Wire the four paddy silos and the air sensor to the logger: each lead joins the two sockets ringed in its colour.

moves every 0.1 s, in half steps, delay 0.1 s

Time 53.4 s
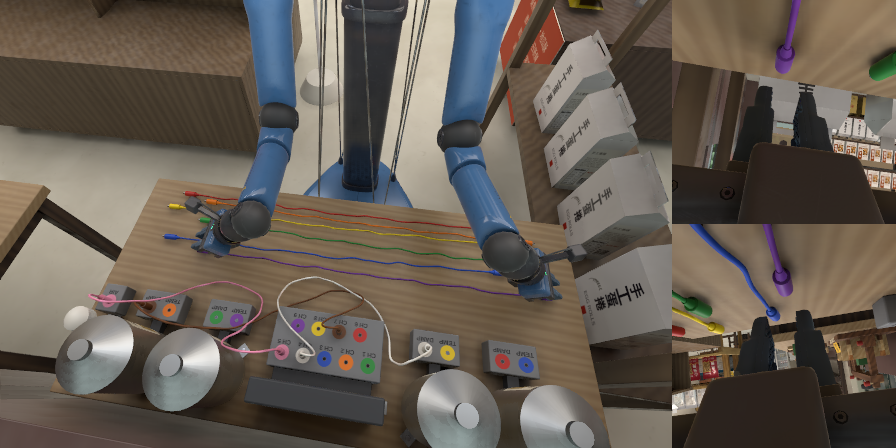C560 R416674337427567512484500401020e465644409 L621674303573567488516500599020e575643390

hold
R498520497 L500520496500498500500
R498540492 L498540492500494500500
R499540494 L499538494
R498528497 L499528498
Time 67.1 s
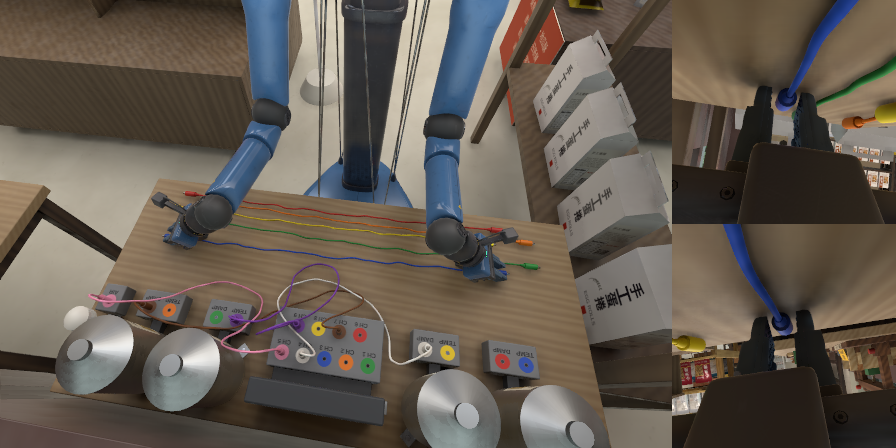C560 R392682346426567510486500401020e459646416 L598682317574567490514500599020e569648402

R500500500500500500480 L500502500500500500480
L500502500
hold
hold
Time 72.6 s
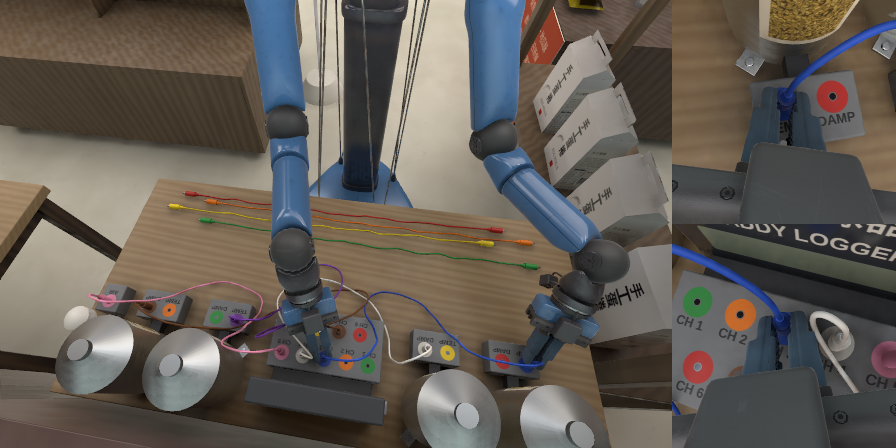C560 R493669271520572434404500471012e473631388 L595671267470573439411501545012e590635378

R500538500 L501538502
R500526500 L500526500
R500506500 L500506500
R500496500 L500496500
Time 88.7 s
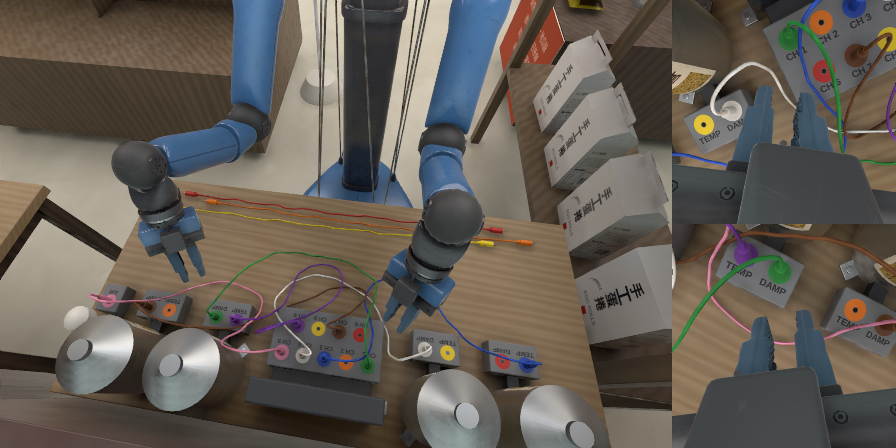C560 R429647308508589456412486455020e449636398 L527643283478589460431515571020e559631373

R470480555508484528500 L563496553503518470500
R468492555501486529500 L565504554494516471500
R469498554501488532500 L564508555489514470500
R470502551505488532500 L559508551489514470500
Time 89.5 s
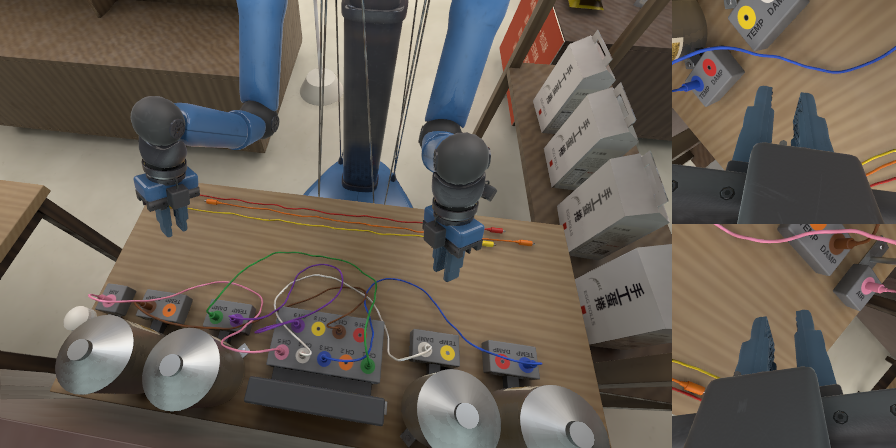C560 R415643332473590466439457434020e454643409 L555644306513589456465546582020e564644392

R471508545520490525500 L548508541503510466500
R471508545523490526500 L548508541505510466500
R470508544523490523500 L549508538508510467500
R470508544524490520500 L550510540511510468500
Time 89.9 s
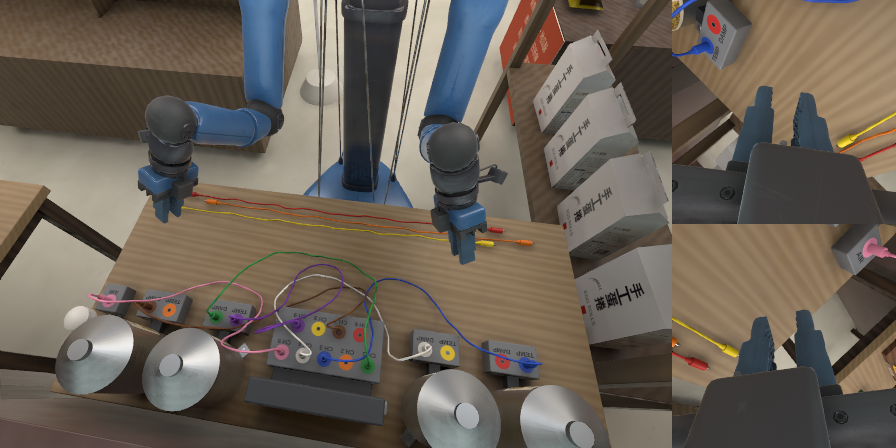C560 R409645342457588477453457423020e456645413 L566646315532584457485550586020e566647401

R470512546526492519500 L550510540514510468500
R468514547528492518500 L550510540515508467500
R466516549530492515500 L550514540517508471500
R466522549532492511500 L550520540521506473500
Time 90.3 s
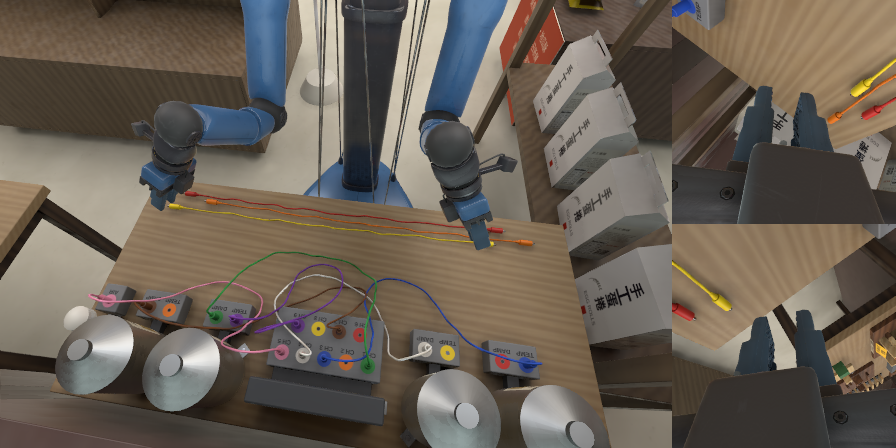C560 R402648352446584491465468412020e457647417 L577648324549579462503542591020e568649409

R467528546531492509500 L549526538524504474500
R469536545531492509500 L548534537527504475500
R473548540528490516500 L542544531529502478500
R479556534522486522500 L534554526528500481500
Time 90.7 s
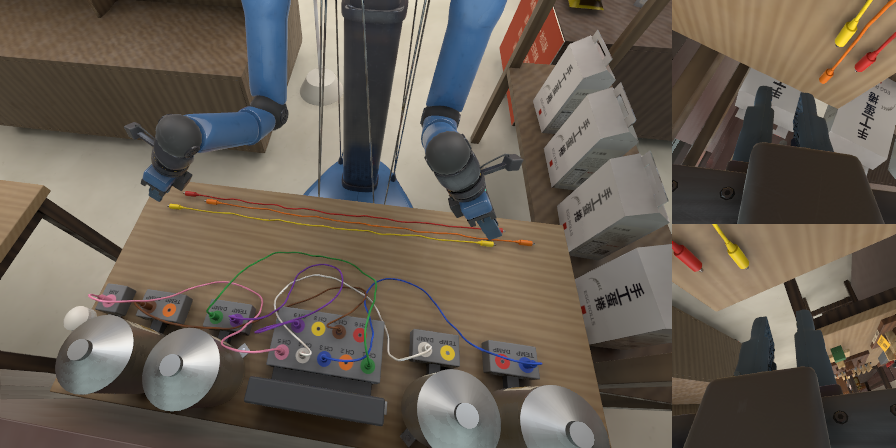C560 R395654361441581506471486405020e457648421 L587654332561575473512525596020e570650414

R483562529520484521500 L529564525526500482500
R485564525517486520500 L524568520522502482500
R487558522511492514500 L519560516513502487500
R490544515504496507500 L513544511506502494500
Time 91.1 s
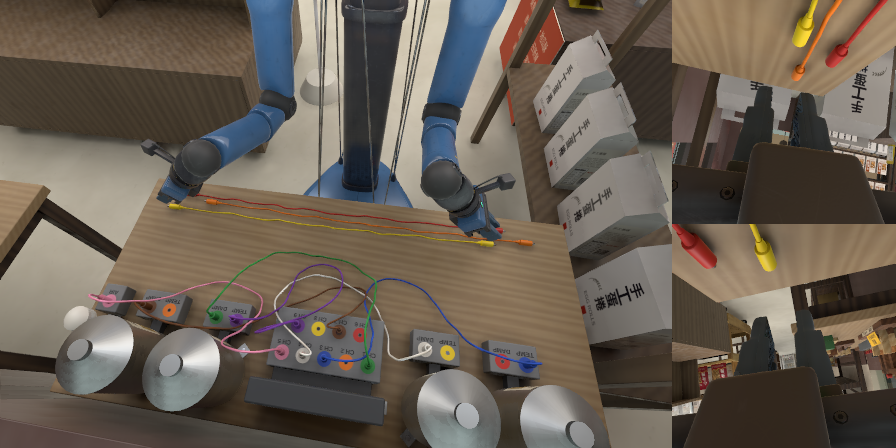C560 R391668368429569511483498402020e462650432 L593667337571569487515503599020e571651418

R495522508501498502500 L509524506
R499506503
L500500500500500500500
hold
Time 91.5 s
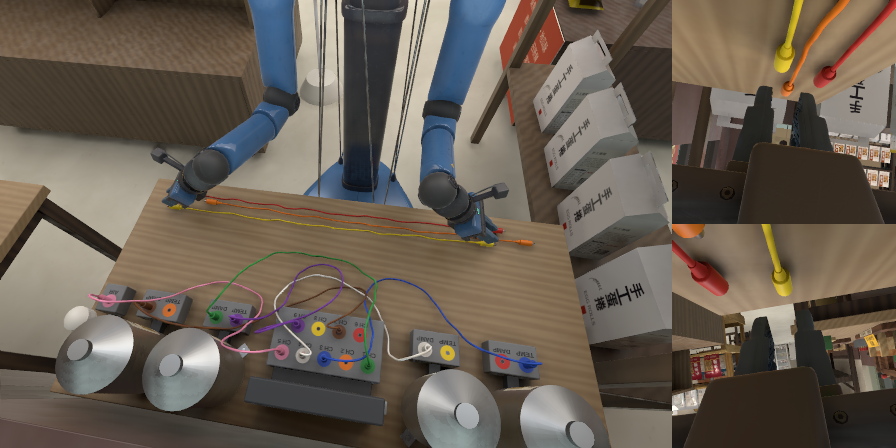C560 R390674370426567511485500401020e464651435 L596674338573567488516500599020e572651421

R500502500 L499502498
R500520496 L498520492
R500540493 L497538488
R501538495 L497538490
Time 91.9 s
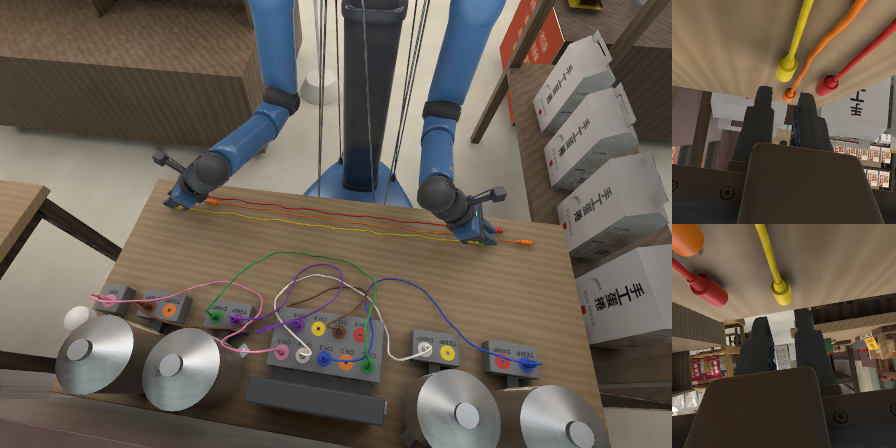C560 R390677370426567511485500401020e464651435 L595677337573567488516500599020e572651420

R501528497 L498528497
R500516500 L500516500
hold
L501506502500500500500
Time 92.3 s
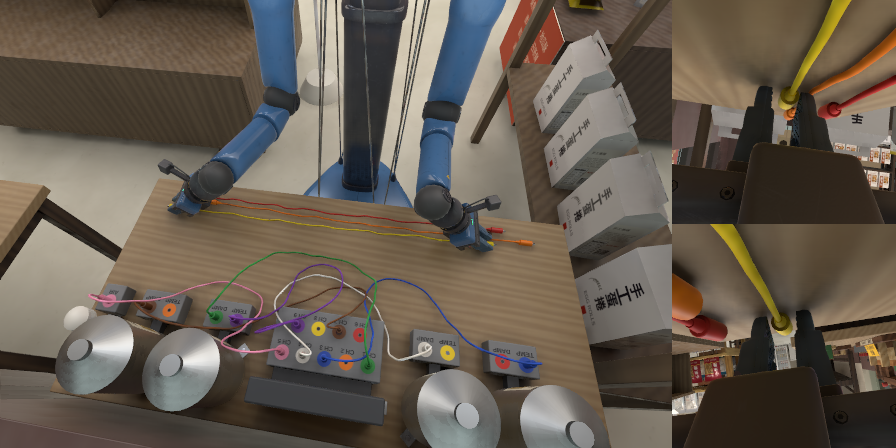C560 R390682369426567511485500401020e464651436 L595681336574567488516500599019e572651420

R500500500500500500480 L501506502500500500481
hold
hold
hold
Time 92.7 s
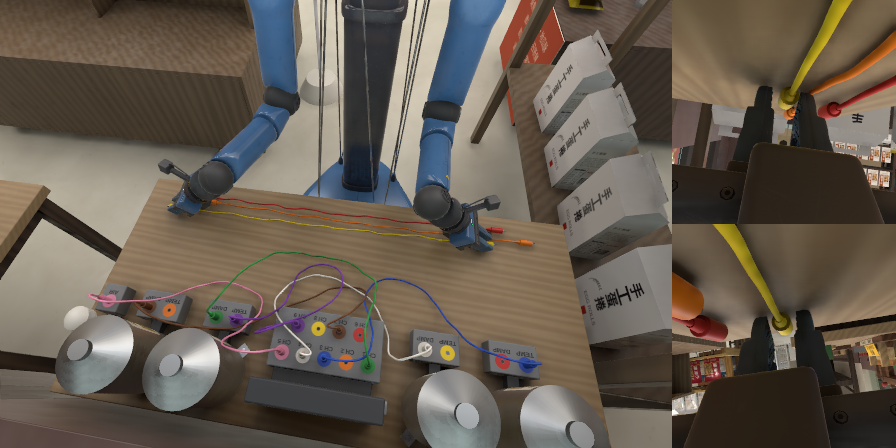C560 R390682369426567511485500401013e464651436 L595681336574566488516500599016e572651420

hold
hold
hold
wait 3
R500500496
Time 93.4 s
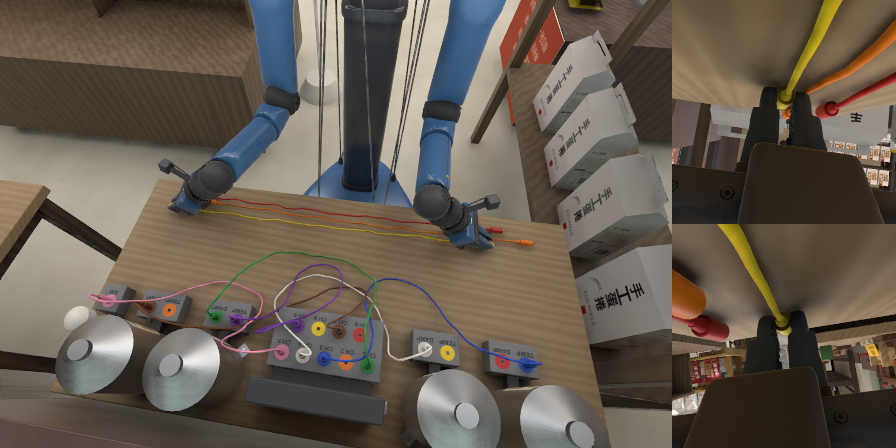C560 R390682369426567511485500401012e464651436 L595681337574566489516499599013e572651420

hold
hold
hold
R506474494498502497500 L496478493498498504500
R512444488494504494500 L492452486497496507500
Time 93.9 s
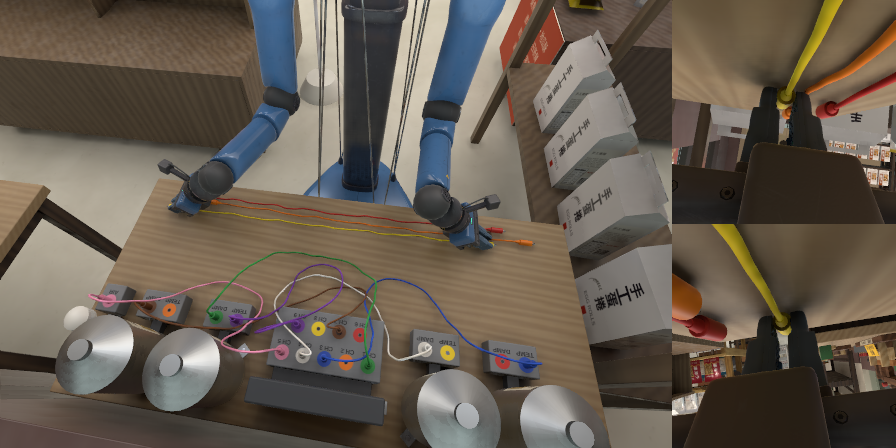C560 R390682369426567511485500401012e464651435 L595681337574566489516499599013e572651420

R516420483491508489500 L491436485492492514500
R519410481485512483500 L491432485487488522500
R524408478481514481500 L491434485482490525500
R533412473479514480500 L491438485478494522500
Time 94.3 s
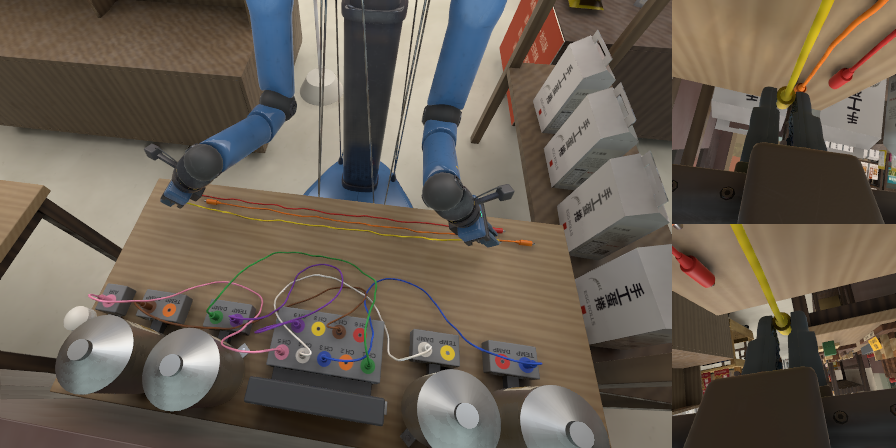C560 R393666365433573510479494402012e461650429 L593669333567573488510507599013e571651414

R545424466474510488500 L490444483475496520500
R554440458469506495500 L488448479474496518500
R560458452466504495500 L484452474474496518500
R563472450467504492500 L480458470475494520500
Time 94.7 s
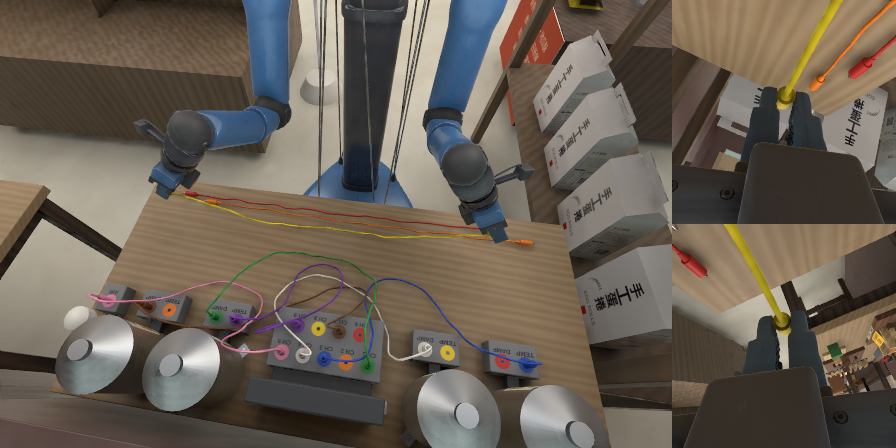C560 R403649358441580499471477407012e459648420 L590656329555580476503526596013e571650411

R565486449468504486500 L478464467477492523500
R564492447469504484500 L477468462478492525500
R560494449471506480500 L475474459481492526500
R559494450474508476500 L475480459484492528500
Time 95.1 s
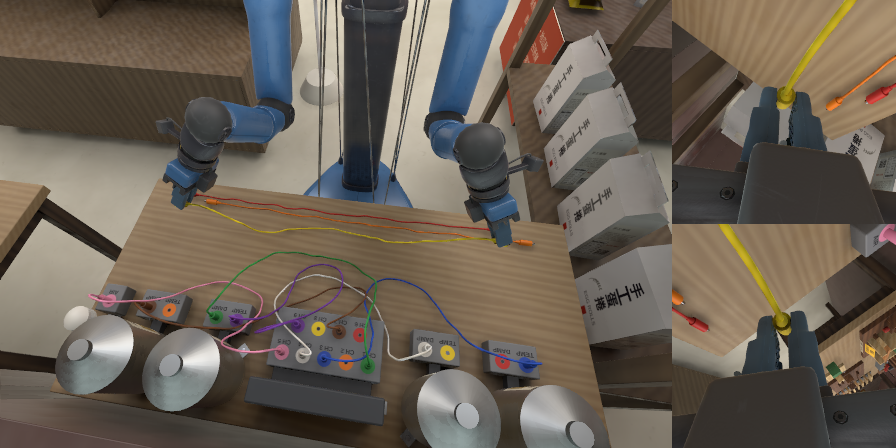C560 R417645346447583480464458417012e462647418 L586648322543583464492543590013e570649405

R560494452476508475500 L474486457487490529500
R560494452477508474500 L474490457490490530500
R559494450481508472500 L474490457493490530500
R559496450484508470500 L474492457495490531500
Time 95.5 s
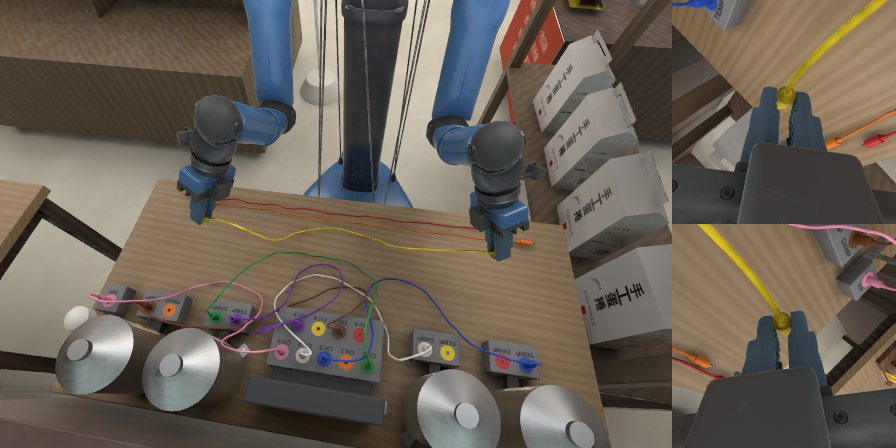C560 R432644334464587466449451430012e463645412 L579644311525587458473548583013e571645395

R560494449486510469500 L476494456498490532500
R562494448489510467500 L476494456501490532500
R564494447494510466500 L475494454503488531500
R566494443496512467500 L472492454504488530500
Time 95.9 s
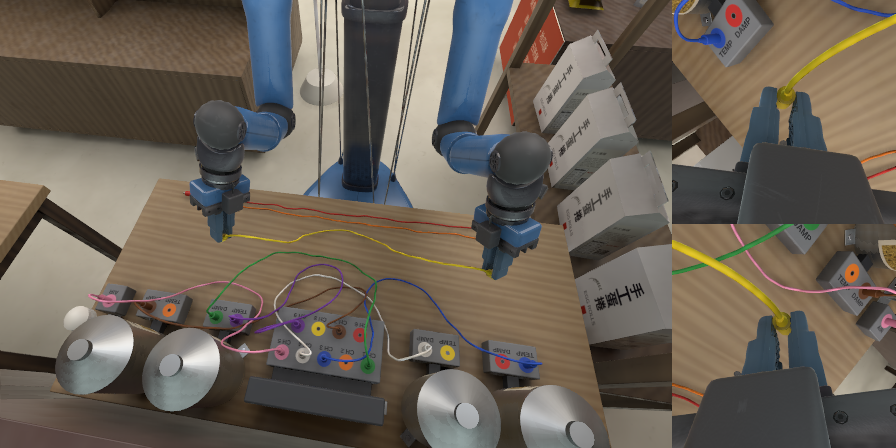C560 R446642322482590460433459439012e463642404 L573643301507591459455540580013e572641385

R569494440500514469500 L471492452507488531500
R572492438503514470500 L472494449509488530500
R574492437499514471500 L470494446508488528500
R577494437493514474500 L469496444502486527500
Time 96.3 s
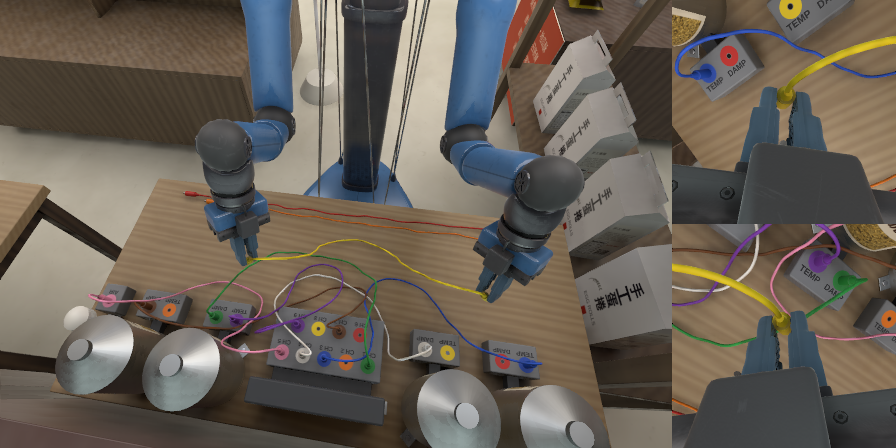C560 R461641309499592461419477447012e465635393 L567642290489593464440523577013e574634374

R577494437487514475500 L468502447493484527500
R575496438481516476500 L468508451489484528500
R574504441479516477500 L473520456487484529500
R571516443478516476500 L477532462486484527500
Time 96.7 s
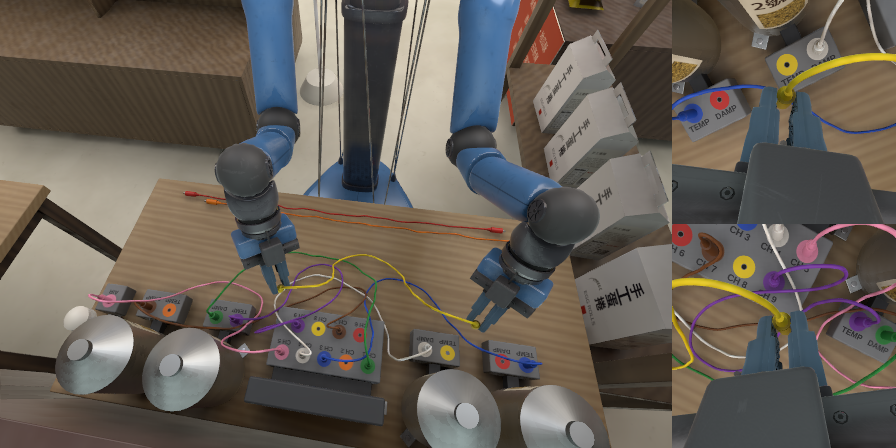C560 R478641295511587452410489459012e470633390 L560643278475587459428512568013e575632372

R558544453478516478500 L484550474486484527500
R541570468479514480500 L492562486488486526500
R519580486485510486500 L498570497491490520500
R503578498490506492500 L501572502493492511500
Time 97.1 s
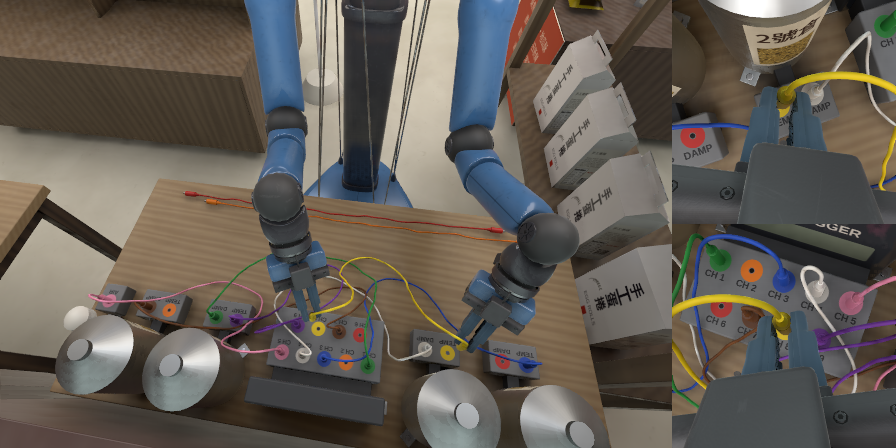C560 R489650286518578440405498469012e472636394 L557653273464578449420502560013e576636378

R498558501 L501558502496496505500
R497536502 L501536502
R498516501500500500500 L501516502
hold
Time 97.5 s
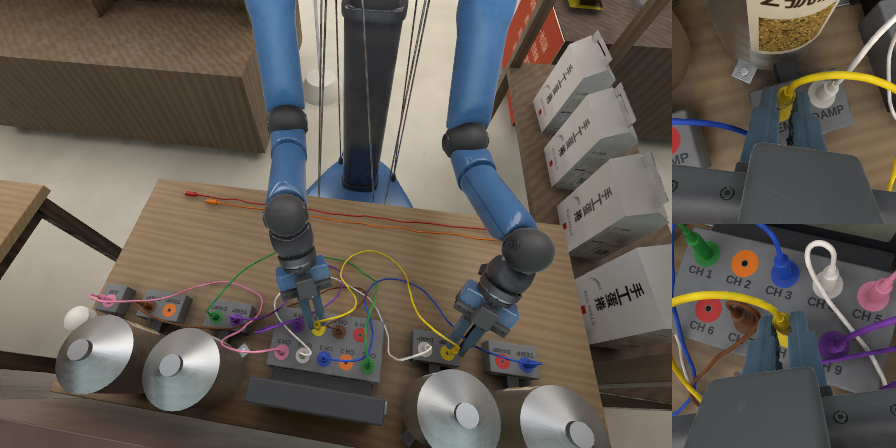C560 R490663285519574436404500472012e472639400 L557665273462574445418500557013e576640383

hold
hold
hold
hold
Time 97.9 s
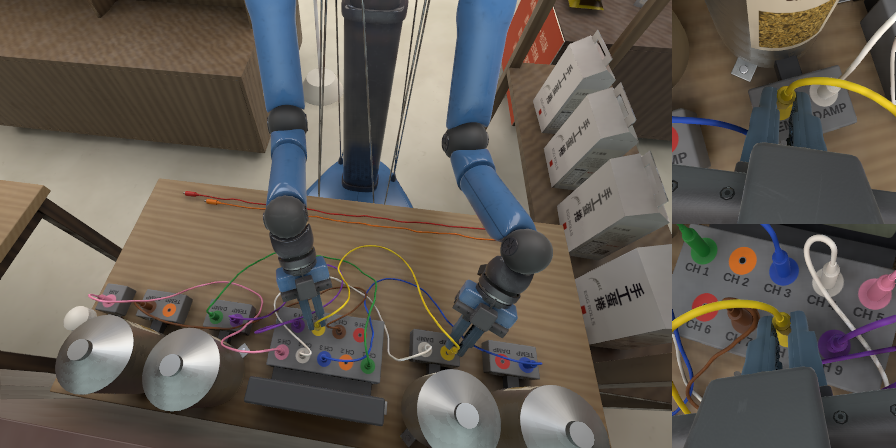C560 R490663285519574436404500472012e472640400 L557666273462575445418500557013e576640383

R499500503
hold
hold
hold
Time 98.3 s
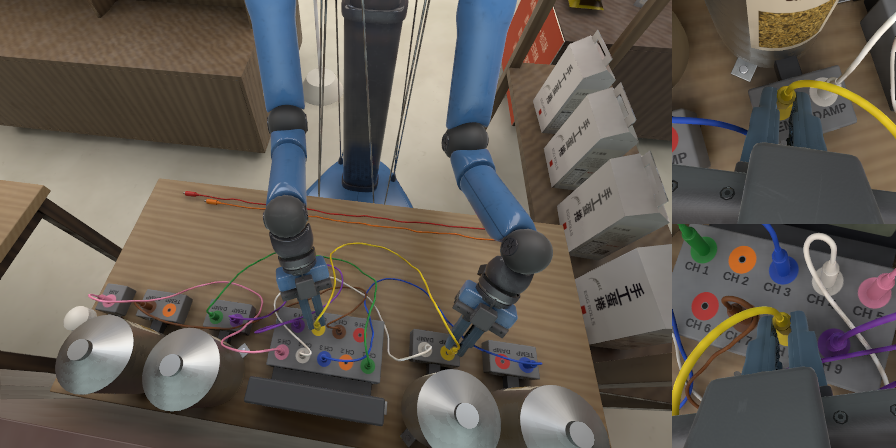C560 R490663286519574436404500472012e472640400 L557666273462575445418500557013e576640383

hold
hold
hold
R502510499 L500512500
R502522499 L500522500
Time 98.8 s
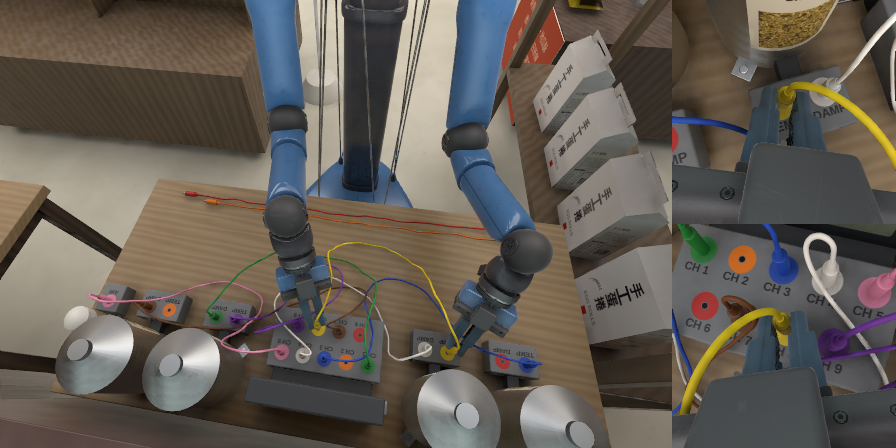C560 R490664286519574436404500472012e472640400 L557666273462574445418500557013e576640383

R501526502 L501524502
R499524503 L501524502
R499536503 L501536502500500500500
R501548502 L501548502
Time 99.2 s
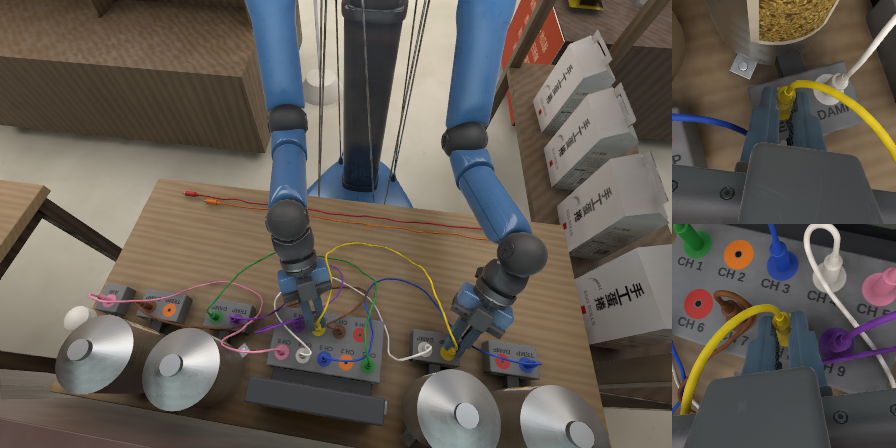C560 R490667285519573435404500472012e472640401 L557669273461574444418500557013e576640384

R501548502 L500548500
R502536499 L499538498
R500514500 L499512498
R500496500 L499492498
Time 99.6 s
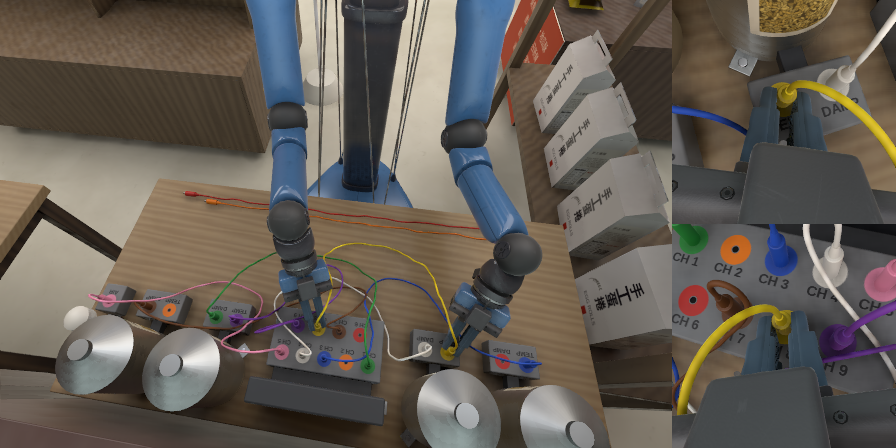C560 R490669286519572433404500472012e472641402 L557672274461572443418501557013e576641385

R500494500 L499490498
R500496500
L499492498
hold
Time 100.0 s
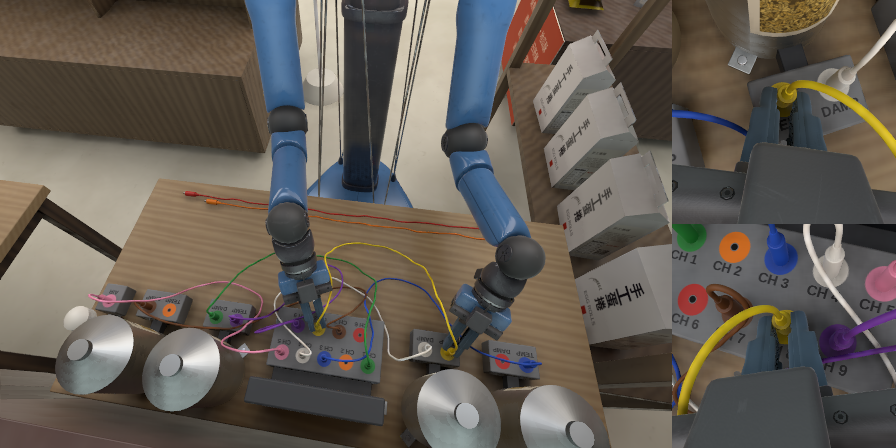C560 R490669286519575436404500472012e472640401 L557672273462575446418500557013e576640384

hold
R500498500500500500510 L500496500498500501510
R500498500500500500508 L500498500500500500507
L500500500
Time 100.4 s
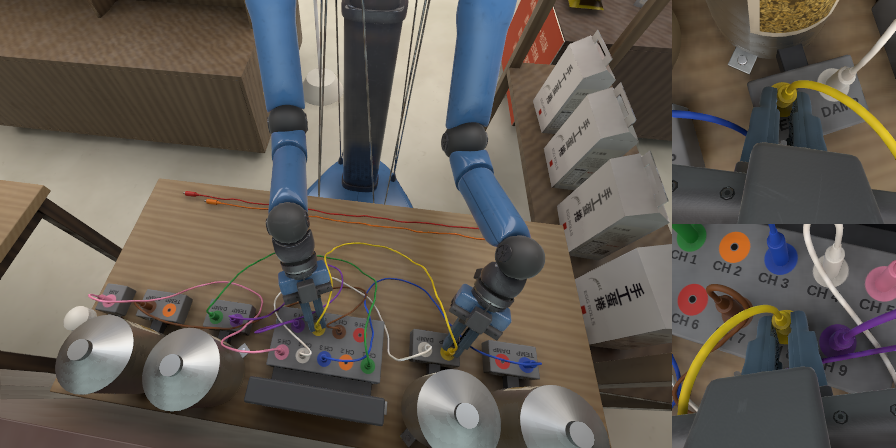C560 R490669286519575436404500472012e472640401 L557672273462575446418500557013e576640384

hold
R501500502
R500498504 L502498503
R495480519 L509482515
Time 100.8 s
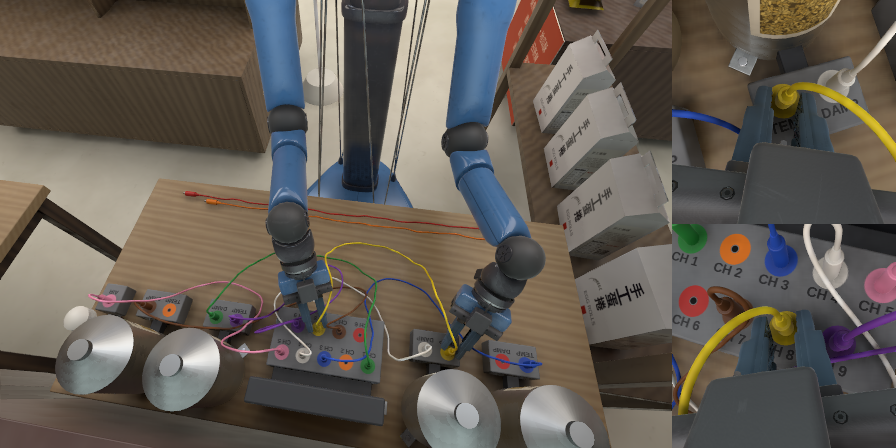C560 R490669286519575436404500472020e472640401 L557672273462575446418500557020e576640384

R488458535501498502500 L518462529501500497500
R487436545508494509500 L522442536503506489500
R487422548515488517500 L525432537507512481500
R486418543518484522500 L521432531512514477500
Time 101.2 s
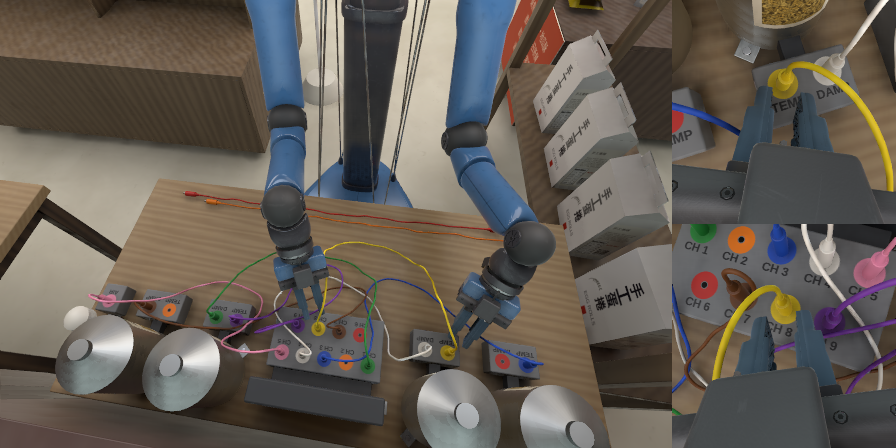C560 R488658293517578440405497468020e471641402 L561662280465578448420503560020e577641385

R483424541522484524500 L517438525512516474500
R471440548523484523500 L517442525513518471500
R458458558522482524500 L522444529513518471500
R443476567512482528500 L530454538508516471500
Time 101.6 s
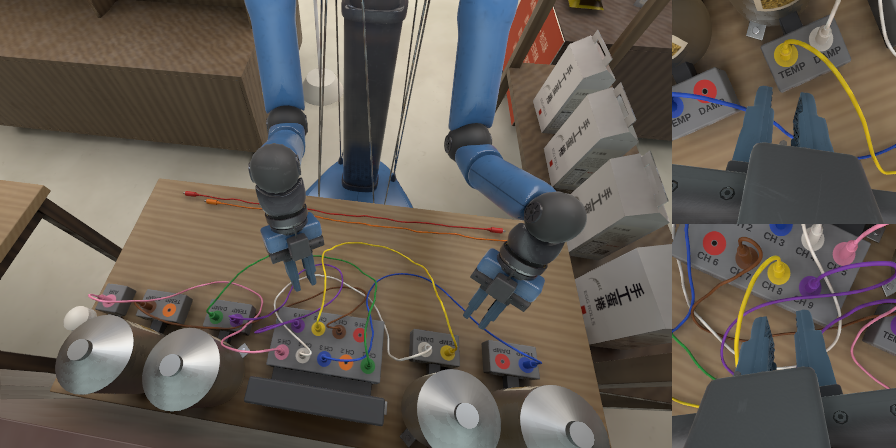C560 R484644302511587452410488458020e472637397 L565650285474587458428512568020e577638380

R434492573503482528500 L537466545503516470500
R434502573500484531500 L541478548496514470500
R438506568496484533500 L545490547491514470500
R441508561499486533500 L544500546493512469500
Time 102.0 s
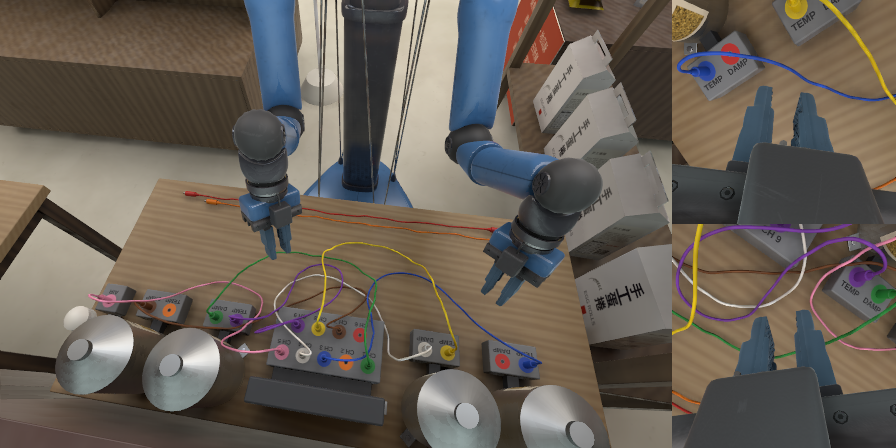C560 R469642319495590456423469445020e469643406 L574642295492591460442528577020e576639382

R444510558502488534500 L542504542495512468500
R447510555505486535500 L540508539498512466500
R449510552509488534500 L539510537501512467500
R451508551512490535500 L539508537504510467500
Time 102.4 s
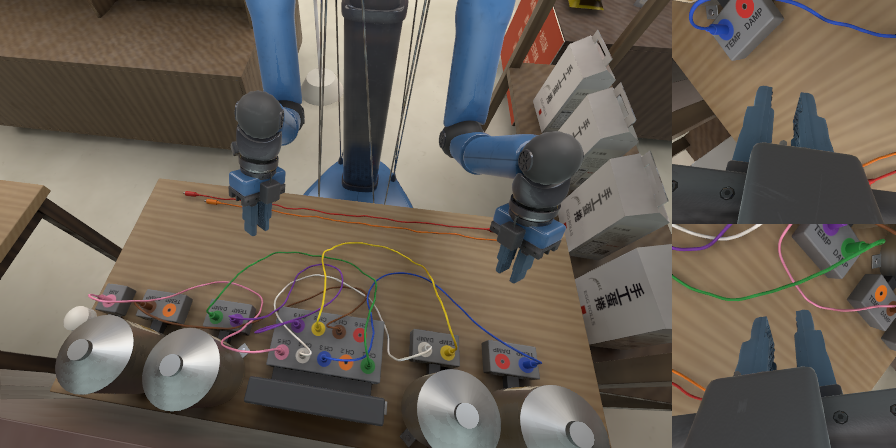C560 R458643330480587456437454438020e469646415 L582643304508590457456542580020e576643389

R453508550514490534500 L539508537508510467500
R455508549517490532500 L539510537511510468500
R454508547519490531500 L539510537512510469500
R454508547519492528500 L539508537515510470500
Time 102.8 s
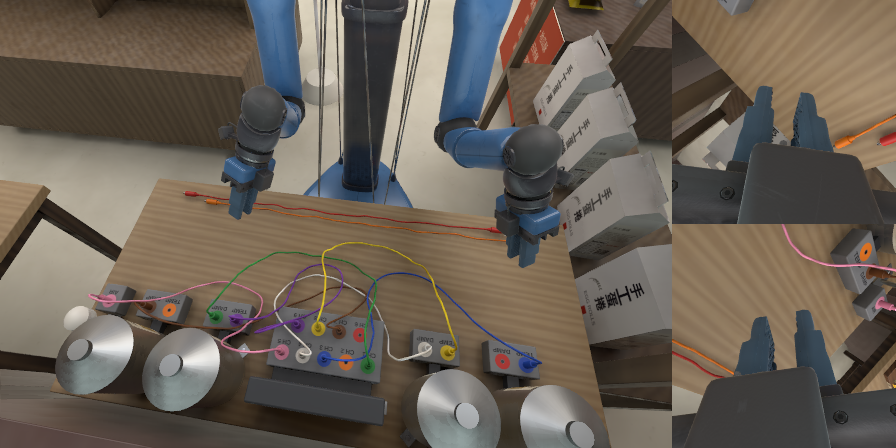C560 R447645342461584462456447428020e468649423 L591645312527588460475546585020e575646396

R454508547521494527500 L540508539516510472500
R454508547525494527500 L540510539518508472500
R452510548526494524500 L542514538521508473500
R452512548527494521500 L543516537523508477500
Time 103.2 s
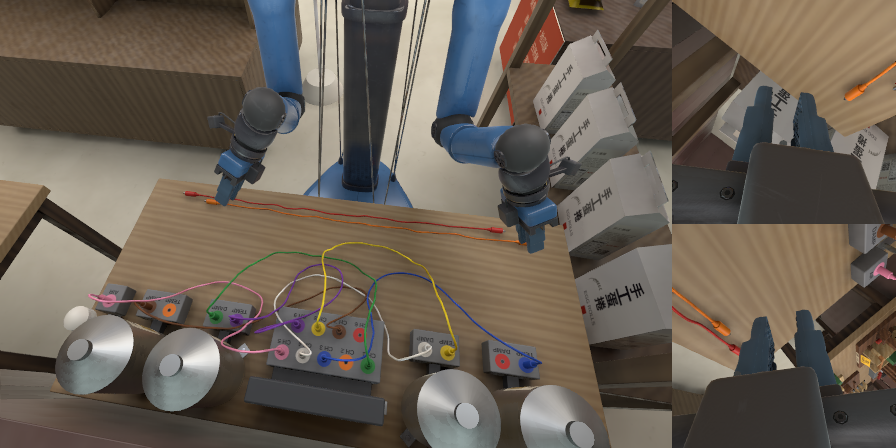C560 R436647353444579475473454416020e468651432 L601647322545584470493537592020e574648402

R452516548530496519500 L544520539525506480500
R453524545534498517500 L542528538528506481500
R454532544534500514500 L541536536528506481500
R460542538534502510500 L537546534524508478500
